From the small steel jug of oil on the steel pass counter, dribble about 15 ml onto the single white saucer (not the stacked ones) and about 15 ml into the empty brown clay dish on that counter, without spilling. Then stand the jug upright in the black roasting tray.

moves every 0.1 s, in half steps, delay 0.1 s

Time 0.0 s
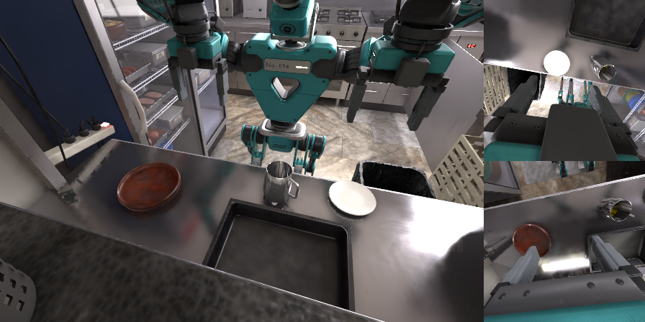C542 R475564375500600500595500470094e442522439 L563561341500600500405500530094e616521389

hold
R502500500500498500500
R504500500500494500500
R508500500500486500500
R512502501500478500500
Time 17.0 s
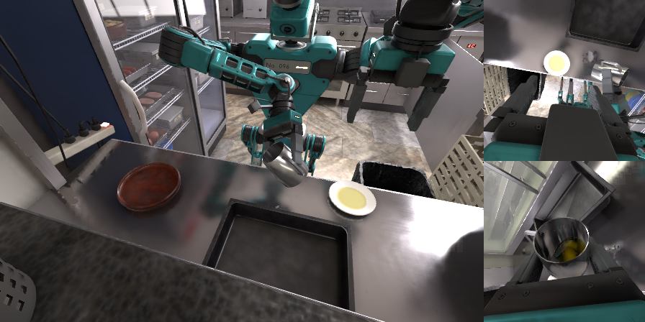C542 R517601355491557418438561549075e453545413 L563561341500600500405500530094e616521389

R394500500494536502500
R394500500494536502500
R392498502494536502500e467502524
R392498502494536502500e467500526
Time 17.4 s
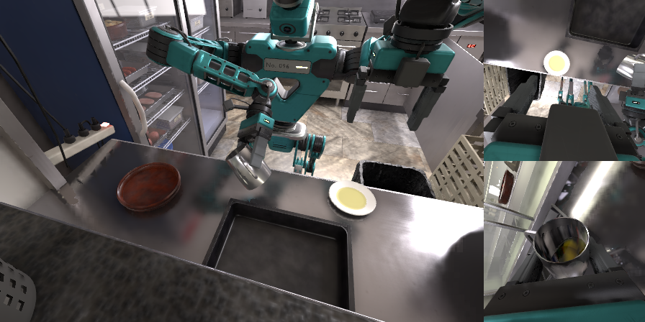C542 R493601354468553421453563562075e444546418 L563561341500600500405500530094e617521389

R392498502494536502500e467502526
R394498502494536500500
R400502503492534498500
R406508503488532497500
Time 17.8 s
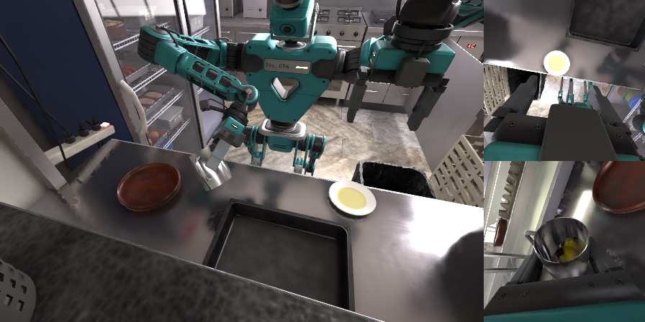C542 R469601355447549431471566569075e436547424 L563561341500600500405500530094e616521389

R412512501484528495500
R418516498480526493500e471522522
R424518498477526489500e475522519
R430518500475524489500e475526519
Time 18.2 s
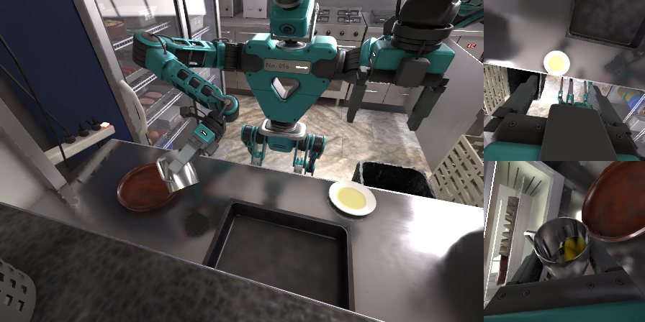C542 R450604355435543438490576564075e430553429 L563561341500600500405500530094e617521389

R432520500474522491500e477526519
R434520499476520493500
R444514499480516493500
R456510500482514495500
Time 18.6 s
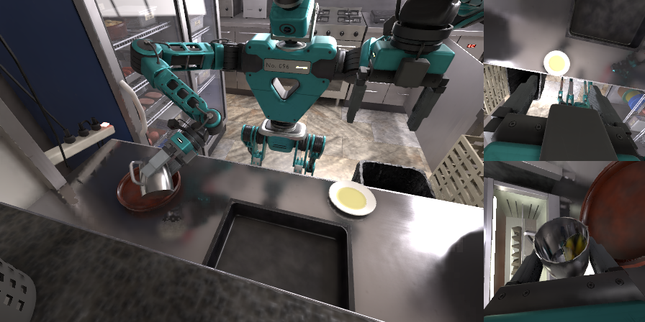C542 R435609354428537442505587549075e425558433 L563561341500600500405500530094e616521389

R470506502488510499500
R482504501494506500500
R492500500496502500500
hold
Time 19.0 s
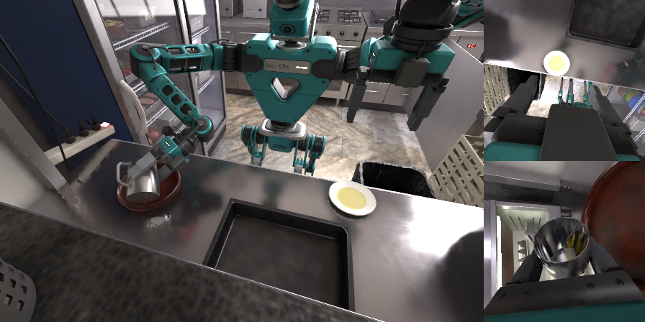C542 R428611354424534444509590542075e424561434 L563561341500600500405500530094e616521389

hold
hold
hold
hold
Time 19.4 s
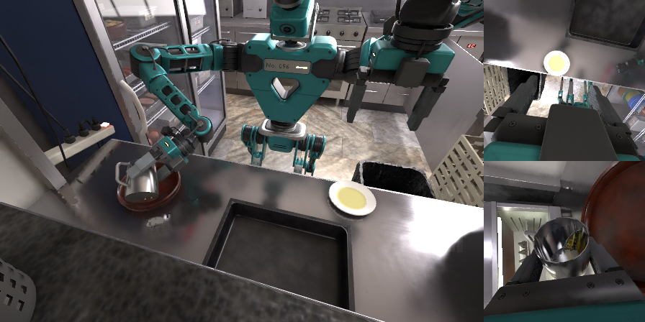C542 R428610354424534444509591541075e424561434 L563561341500600500405500530094e616521389

R502498500
hold
hold
hold
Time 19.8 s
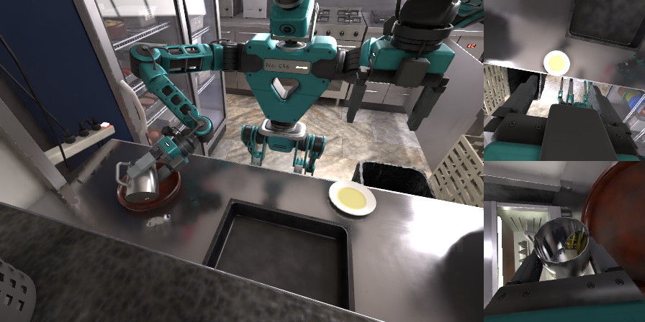C542 R428610354424534444509591541075e424561434 L563561341500600500405500530094e616521389

hold
hold
hold
hold
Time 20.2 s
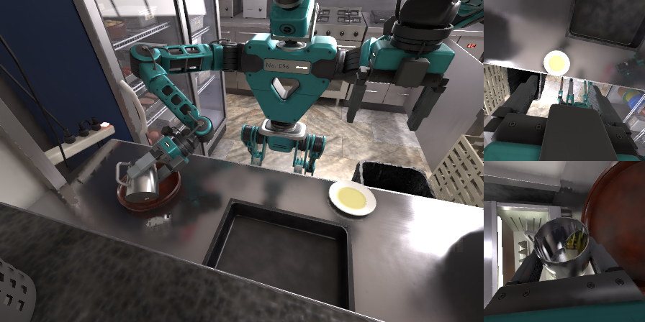C542 R429610354424534444509591541075e424561434 L563561341500600500405500530094e616521389

R500498500496502500500
R500498500494502498500
R500498502492500498500
R500498504488498499500
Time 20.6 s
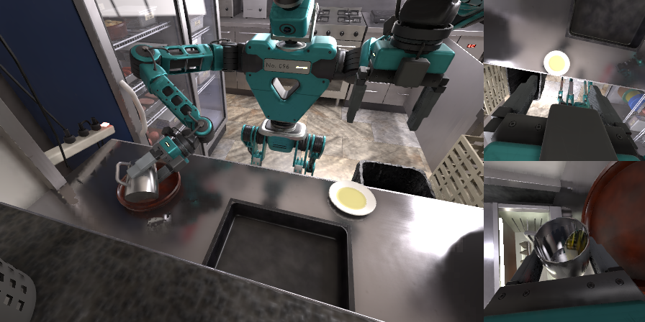C542 R428610354424532443510592539075e424561434 L563561341500600500405500530094e616521389

R500498502486500497500
R500498502486500497500
R500498502488500499500
R500498502490500499500
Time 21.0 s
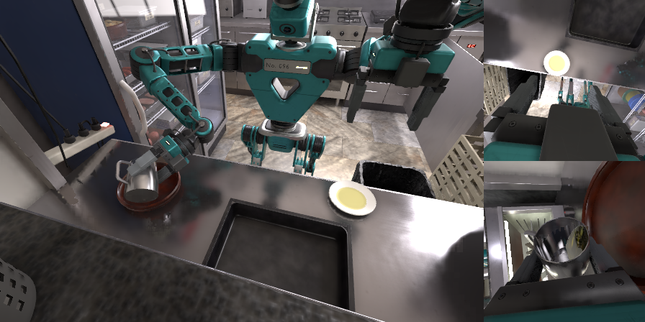C542 R428610355425528440512595529075e423563435 L563561341500600500405500530094e616521389

hold
R500498500498500500500
hold
hold
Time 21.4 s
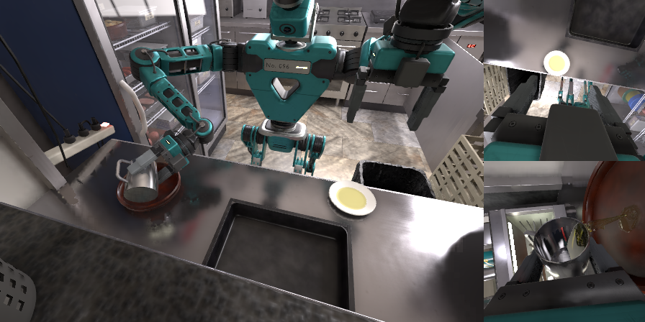C542 R428610355425526439513596526075e423563436 L563561341500600500405500530094e616521389

hold
hold
hold
hold
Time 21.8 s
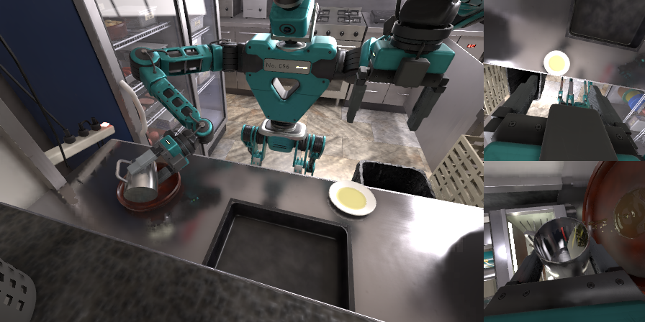C542 R428610355425526439513596526075e423563436 L563561341500600500405500530094e616521389

hold
hold
hold
hold
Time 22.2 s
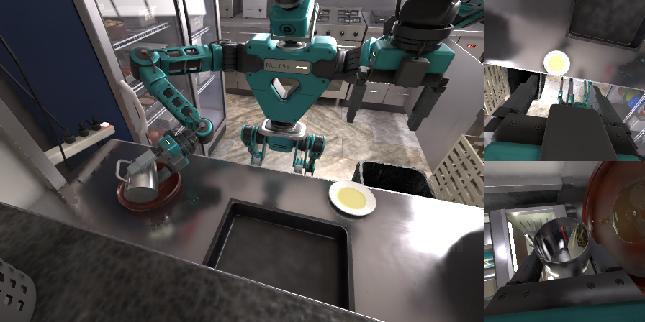C542 R428610355425526439513596526075e423563436 L563561341500600500405500530094e616521389

hold
hold
hold
hold
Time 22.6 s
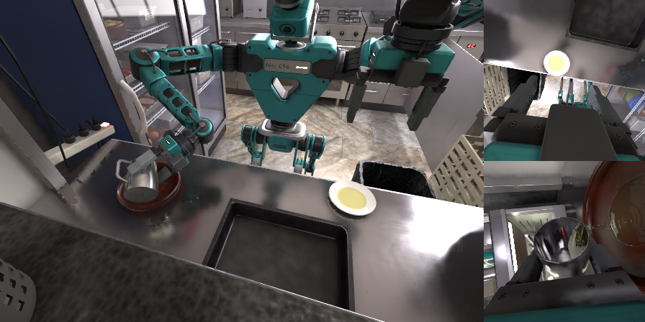C542 R428610355425526439513596526075e423563436 L563561341500600500405500530094e616521389

hold
hold
R500500500502500500500
R500500500504500502500
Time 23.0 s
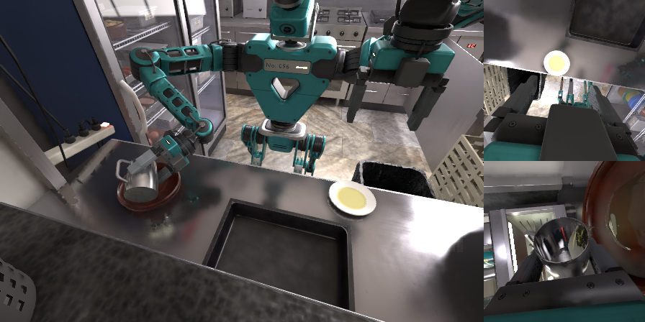C542 R428610355425527439513596526075e423563436 L563561341500600500405500530094e616521389

R502498498510500503500
R502498498516500503500e508484492
R500498498514500503500
R498498498510500501500
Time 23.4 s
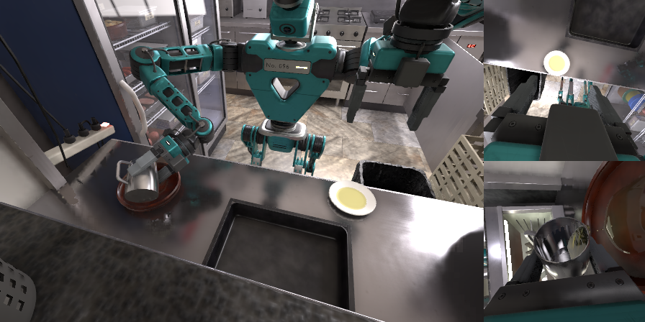C542 R429610355425531442511593535075e424561434 L563561341500600500405500530094e617521389

R500500500
hold
R502498502500500502500
hold
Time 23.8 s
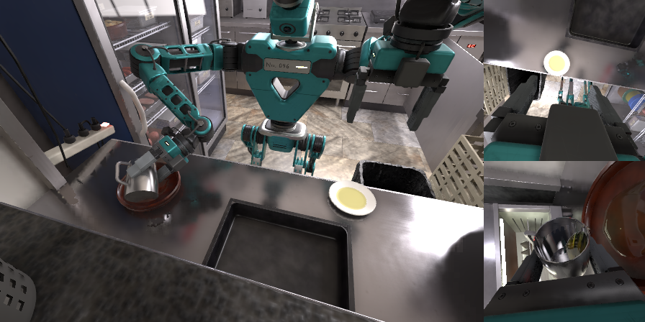C542 R428610354425532443510592538075e424561434 L563561341500600500405500530094e617521389

R500498500
hold
hold
hold
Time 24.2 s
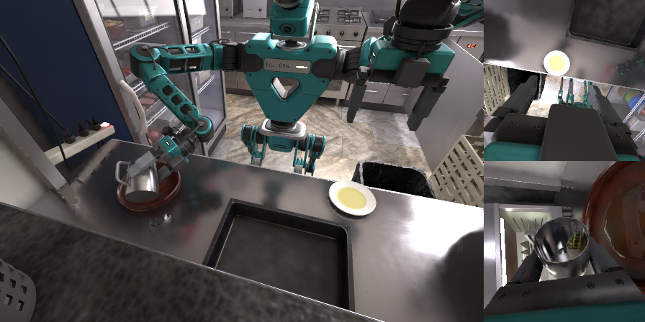C542 R429610354424532443510592539075e424561434 L563561341500600500405500530094e617521389

hold
hold
hold
hold
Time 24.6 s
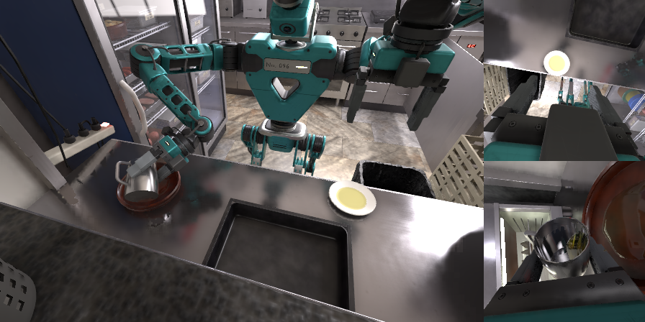C542 R428610354424532443510592539075e424561434 L563561341500600500405500530094e617521389

hold
R504496498504498500500
R510492495508496502500
R520486491514492503500
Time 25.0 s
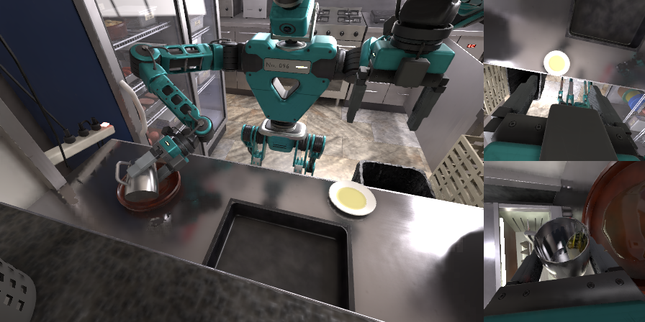C542 R429610354425533443510591540075e424560434 L563561341500600500405500530094e617521389

R527480487520490507500
R531476484526486509500
R535474482530484508500
R535472484533484510500
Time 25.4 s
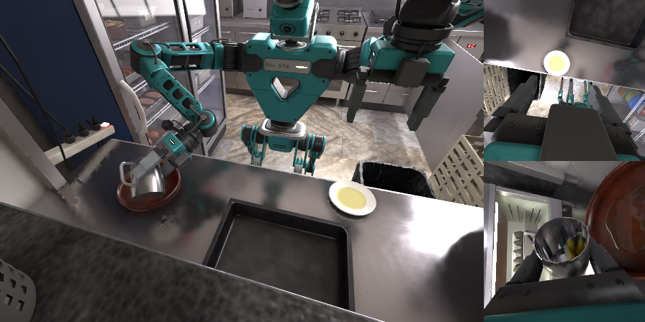C542 R434606352428539443502584554075e427556432 L563561341500600500405500530094e617521389

R537470484531484512500
R541474480527482513500e529468480
R545480476525478513500e531468480
R551488471523474513500e529480478
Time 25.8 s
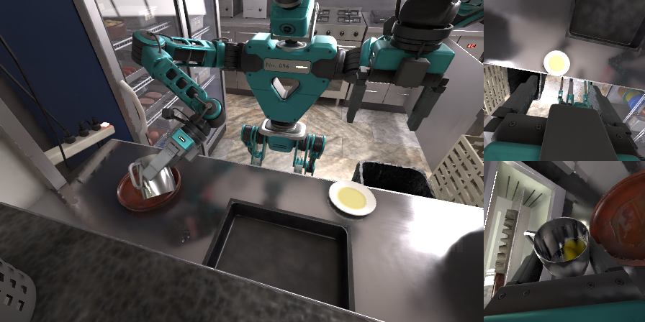C542 R444600347432547443485566573075e434547427 L563561341500600500405500530094e616521389

R556494467521472511500
R562498463519470511500
R564500461515468511500
R564500463513468513500
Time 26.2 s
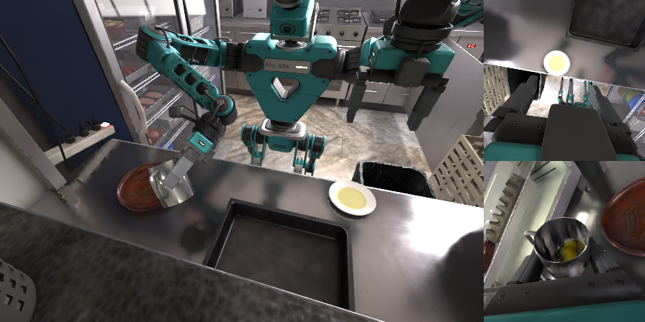C542 R455599340440550438465553577075e439546423 L563561341500600500405500530094e616521389

R562498463513468515500
R562498461513468515500e537490478
R560498461513468515500
R560498461511468515500
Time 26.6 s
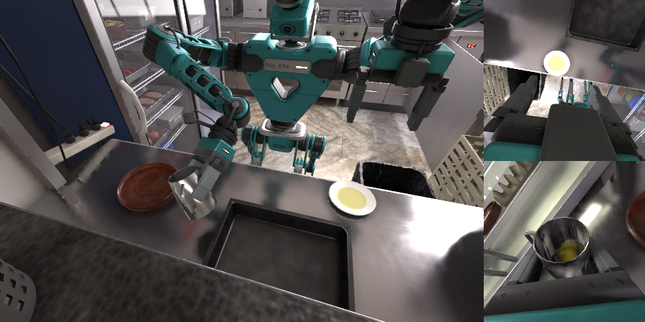C542 R471599330452551429439538569075e448544416 L563561341500600500405500530094e616521389

R558498461511468515500
R558498459509468518500
R558498459507468520500
R558498459507468520500
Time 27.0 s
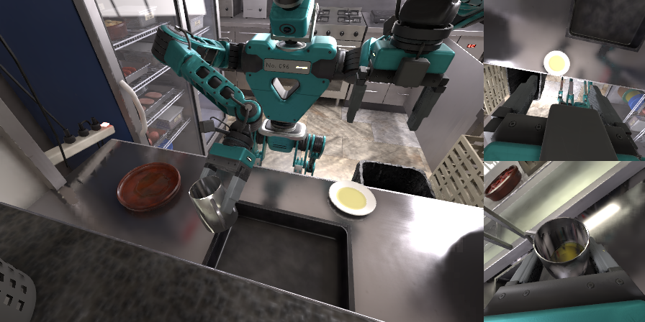C542 R482599322462552424421525556075e454545413 L563561341500600500405500530094e616521389

R556496459505468520500
R556496457503468518500e539500484
R554498457503470518500
R552504459503472518500
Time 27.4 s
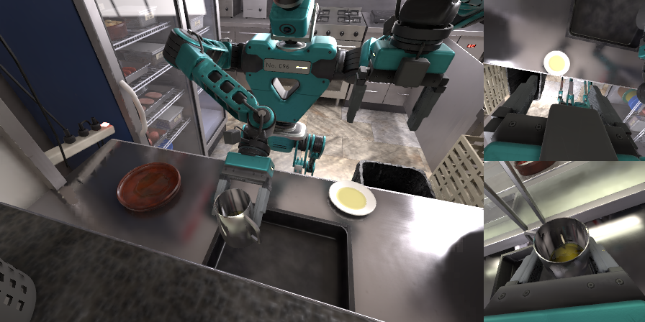C542 R497598311475551417406508533075e465546408 L563561341500600500405500530094e616521389

R548516461501476514500
R542532466499480510500
R539546472498486506500
R533554476500490502500
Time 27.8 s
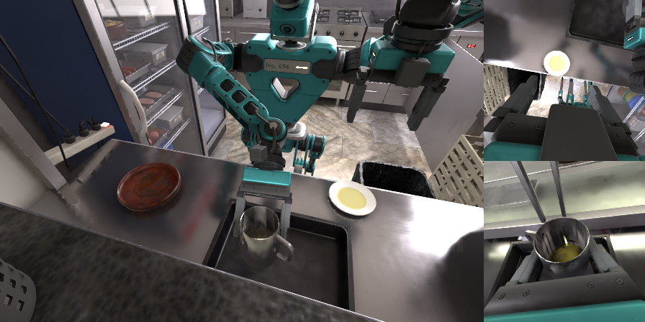C542 R506602304484549415402499518075e470551404 L563561341500600500405500530094e616521389

R529558480500492500500
R521552485
R517542489500496500500
R510530493e506532496
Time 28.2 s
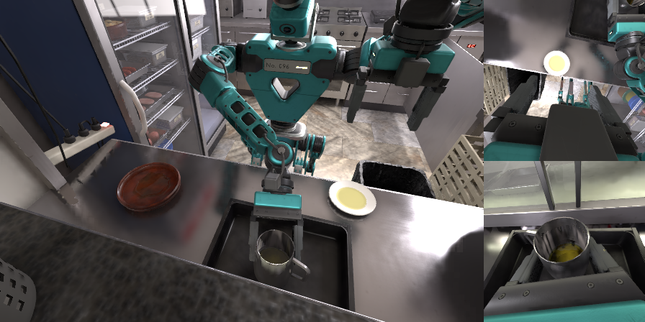C542 R513616299489549414401498512075e478563401 L563561341500600500405500530094e616521389

R504520498e498526498
R498512500
hold
R500504500
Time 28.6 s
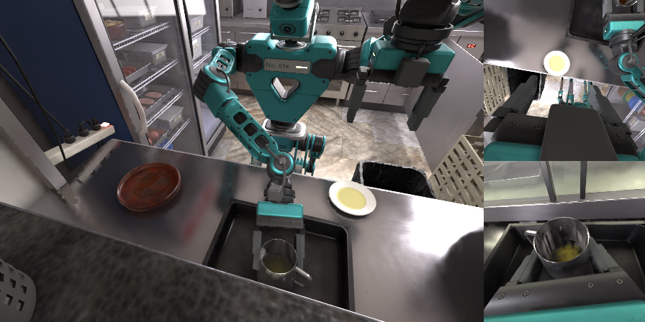C542 R514620298490549414401497510075e478566400 L563561341500600500405500530094e617521389

hold
hold
R500500500500500500500
hold
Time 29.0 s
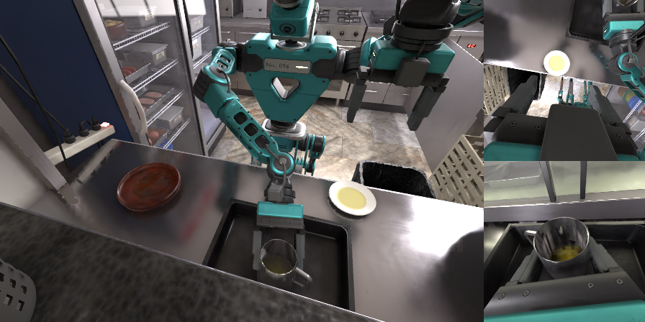C542 R514620298490549414401497510075e478566400 L563561341500600500405500530094e617521389

hold
hold
R500500500500500500519
hold
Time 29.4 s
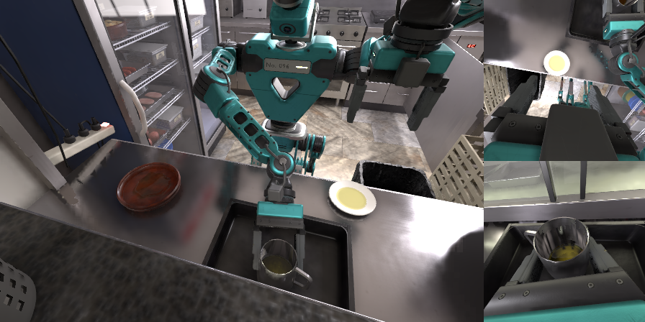C542 R514620298490549414401497510075e478566400 L563561341500600500405500530094e617521389

hold
hold
hold
hold
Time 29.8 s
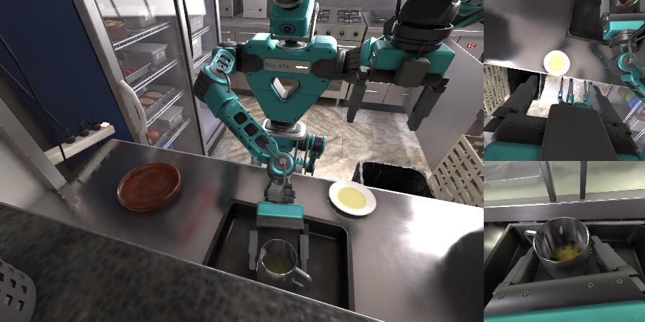C542 R514620298490549414401497510094e478566400 L563561341500600500405500530094e617521389

hold
R500500504
R501496512500500498500
R501490522
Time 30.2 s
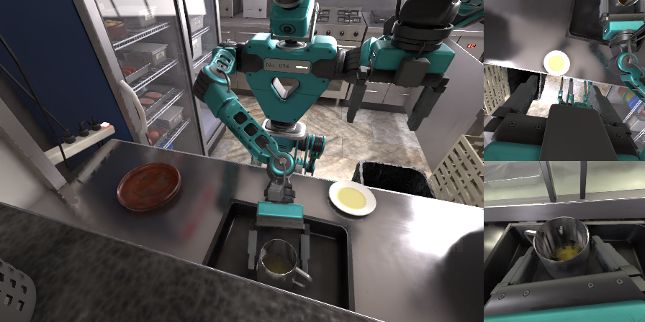C542 R514620299490549414401497510094e478566400 L563561341500600500405500530094e617521389

R504482530
R504474540
R506466546
R505456548
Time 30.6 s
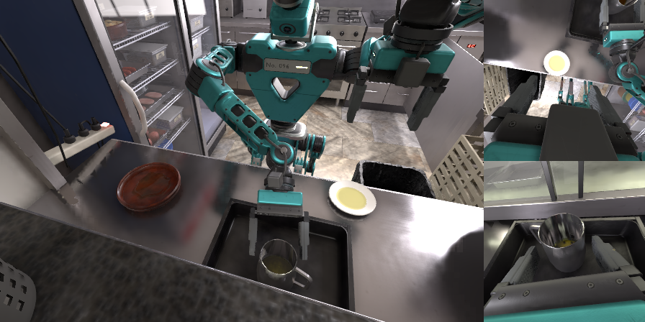C542 R515615307490549413401498510094e471559402 L563561341500600500405500530094e617521389

R505450548
R506448542
R506450536
R503462526
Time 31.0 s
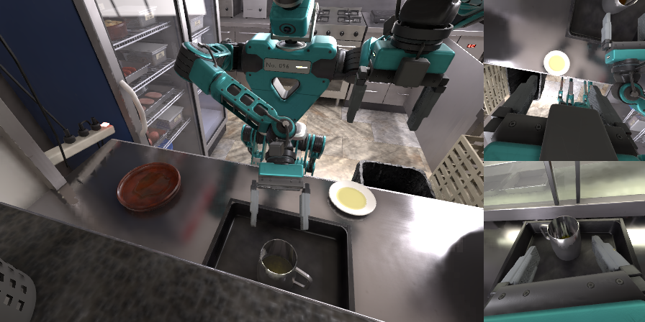C542 R516605316490549413401498510094e467552405 L563561341500600500405500530094e617521389

R501476516
R500488508
R500496502e504490502
hold
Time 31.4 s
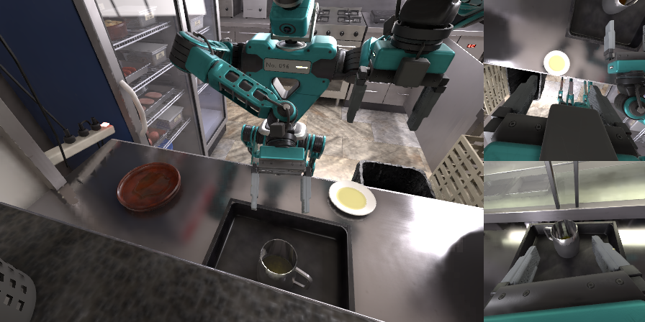C542 R516599320490549414401498510094e465546407 L563561341500600500405500530094e617521389

hold
hold
hold
hold
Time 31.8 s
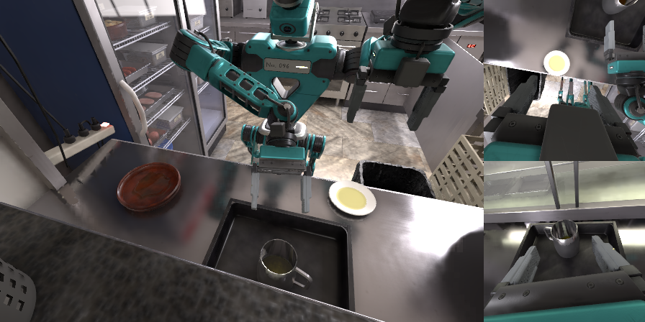C542 R516599320490549414401498511094e466546407 L563561341500600500405500530094e617521389

hold
hold
R498500500
hold
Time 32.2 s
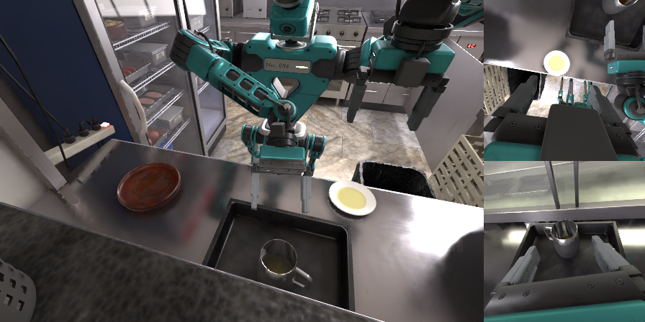C542 R516599320490549414401498510094e465546407 L563561341500600500405500530094e617521389

hold
hold
hold
hold
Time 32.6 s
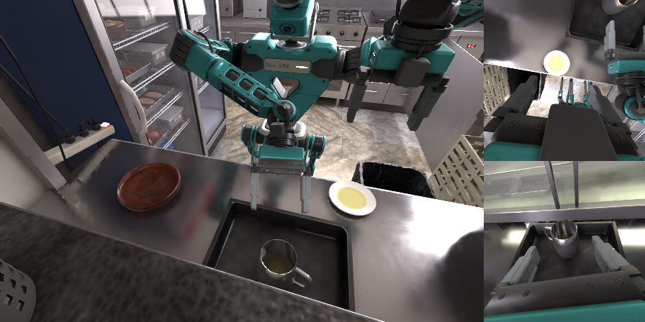C542 R516599320490549414401498510094e465546407 L563561341500600500405500530094e617521389

hold
hold
hold
hold
